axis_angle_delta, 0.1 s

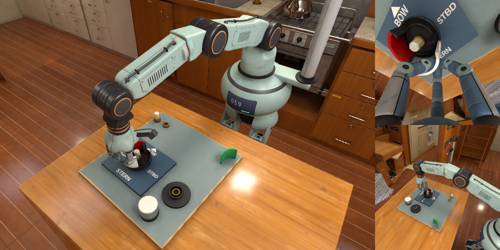R 678 -109 100, -4 -10 -99, 98 20 -6, 1, tips 0 -12 146, 6 4 146, -6 4 146. Base. Camera 974 342 713, -59 -43 -68, -59 81 0

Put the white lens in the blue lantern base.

position: -0.7 0.0 -0.1; rotation: -0.49 -0.75 0.44 0.6; gripper: 0.0; thumb: 0.0 0.8 -0.4; index: -1.1 -0.6 -0.7; middle: 1.1 -0.6 -0.7
base: 0.0 0.0 0.0
